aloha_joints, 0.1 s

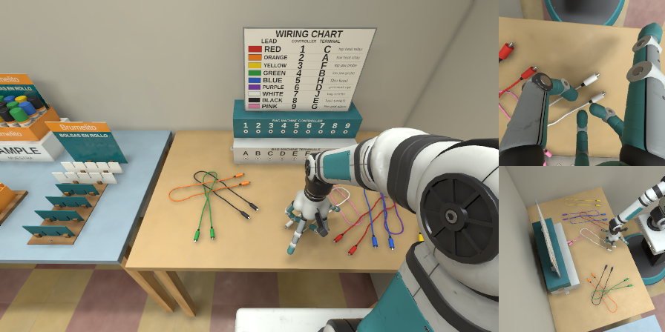R joints -1 1 135 0 44 -38, 414 8 910, 0 0 -100, 77 64 0, 26, tips 0 -23 132, 109 -35 133, 12 16 132, -12 17 132, -112 -36 130. Torso joints 608. Base. Head 0 45. Camera 22 187 1557, 71 0 -71, 0 -100 0
[-0.023, 0.021, 2.359, -0.005, 0.762, -0.664, 0.17, 0.000, -0.023, 0.132, 0.109, -0.035, 0.133, 0.012, 0.016, 0.132, -0.012, 0.017, 0.132, -0.112, -0.036, 0.130, 0.608, 0.000, 0.000, 0.000, 0.001, 0.785]

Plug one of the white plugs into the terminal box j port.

[-0.023, 0.021, 2.359, -0.005, 0.762, -0.664, 0.17, 0.000, -0.022, 0.133, 0.112, -0.036, 0.130, 0.012, 0.017, 0.133, -0.012, 0.018, 0.133, -0.114, -0.036, 0.128, 0.608, 0.000, 0.000, 0.000, 0.001, 0.785]
